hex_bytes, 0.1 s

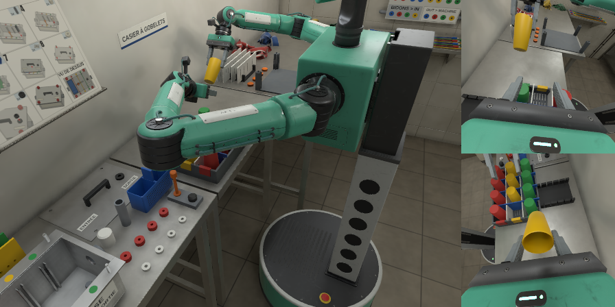R -85 537 1325, -26 78 -57, -90 1 43, 57. L -115 553 1099, 38 50 78, 90 -1 -44, 64. Base. Camera 1618, -2 61 79, 100 4 0

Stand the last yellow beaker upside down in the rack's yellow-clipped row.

89478F85B8068E28049318388237BE8088EF80B69F800800800
